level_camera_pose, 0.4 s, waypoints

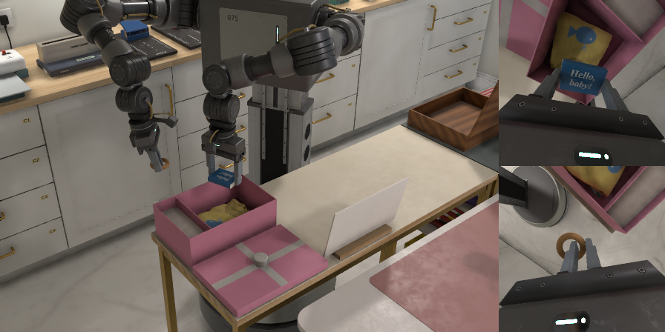R -261 891 1415, 21 98 0, 2 0 -100, 15. L -74 891 1360, 1 100 0, -84 1 54, 74. Base. Camera 1053, 0 54 84, 100 1 0
R435723604521598500502500400015 L481723590501600500416501554074 B500500500

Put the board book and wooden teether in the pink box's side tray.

R435723604521598500502500400011 L458729560500600500439500579071
